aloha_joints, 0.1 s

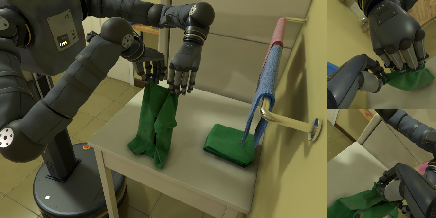R joints 57 39 -35 115 87 -85 -20, 473 -99 1061, 13 10 -99, 17 98 13, 0, tips 15 42 122, 21 56 125, 4 54 125, -12 50 122, -27 52 109. L joints 84 5 -67 61 104 -74 -44, 566 -115 1059, -2 -12 -99, 11 99 -12, 0, tips 16 -43 122, 21 -58 125, 4 -57 124, -12 -54 122, -27 -56 110. Torso joints 684. Base. Camera 680 -674 1422, -21 76 -61, 96 29 4
[1.466, 0.088, -1.169, 1.067, 1.812, -1.297, -0.761, 0.00, 0.016, -0.043, 0.122, 0.021, -0.058, 0.125, 0.004, -0.057, 0.124, -0.012, -0.054, 0.122, -0.027, -0.056, 0.110, 0.991, 0.681, -0.613, 2.003, 1.514, -1.479, -0.352, 0.00, 0.015, 0.042, 0.122, 0.021, 0.056, 0.125, 0.004, 0.054, 0.125, -0.012, 0.050, 0.122, -0.027, 0.052, 0.109, 0.684, 0.000, 0.000, 0.000]

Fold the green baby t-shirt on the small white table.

[1.470, 0.055, -1.168, 1.040, 1.812, -1.303, -0.774, 0.00, 0.017, -0.052, 0.119, 0.021, -0.051, 0.122, 0.004, -0.055, 0.123, -0.012, -0.054, 0.122, -0.027, -0.056, 0.110, 0.975, 0.711, -0.596, 2.023, 1.518, -1.474, -0.342, 0.00, 0.016, 0.054, 0.118, 0.020, 0.046, 0.122, 0.005, 0.051, 0.123, -0.012, 0.050, 0.122, -0.027, 0.053, 0.109, 0.684, 0.000, 0.000, 0.028]
